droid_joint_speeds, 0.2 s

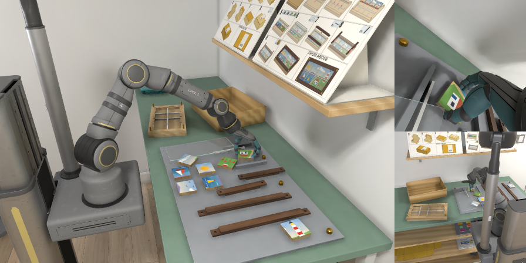R joints -42 35 -37 97 -5 23 42, 580 74 24, 0 0 -100, 93 -37 0, 53, tips 13 6 105, 18 71 105, 3 72 105. Torso joints 439. Base. Camera 184 -862 631, 19 87 -45, 97 -23 -3

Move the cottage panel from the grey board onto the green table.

[-0.02, -0.07, -0.02, -0.02, -0.02, 0.08, -0.01, 0.52, 0.000, 0.000, 0.000, 0.000, 0.000, 0.000, 0.000, 0.000, 0.000, 0.000, 0.000, 0.000, 0.00]
